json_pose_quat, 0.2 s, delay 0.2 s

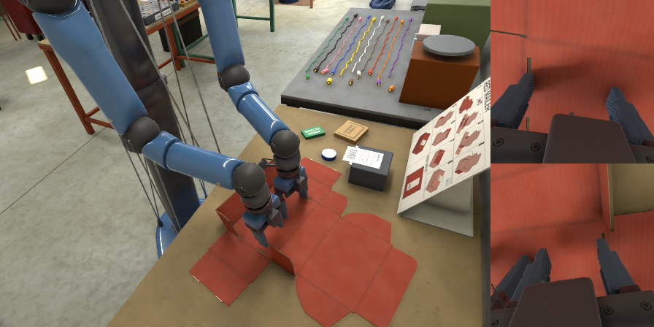R 528 -78 56, 11 16 -98, 5 -99 -15, 60. L 497 67 21, 15 -1 -99, 0 -100 1, 94. Base. Camera 860 -444 763, -55 50 -67, 73 68 -9
{"right": {"position": [0.528, -0.078, 0.056], "rotation": [0.078, -0.995, -0.021, -0.057], "gripper": 0.060}, "left": {"position": [0.497, 0.067, 0.021], "rotation": [0.003, 0.997, 0.002, 0.073], "gripper": 0.094}, "base": [0.000, 0.000, 0.000]}

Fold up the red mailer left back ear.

{"right": {"position": [0.512, -0.051, 0.036], "rotation": [0.032, -0.997, -0.023, -0.074], "gripper": 0.070}, "left": {"position": [0.546, 0.137, 0.036], "rotation": [0.026, 0.999, 0.002, 0.028], "gripper": 0.054}}
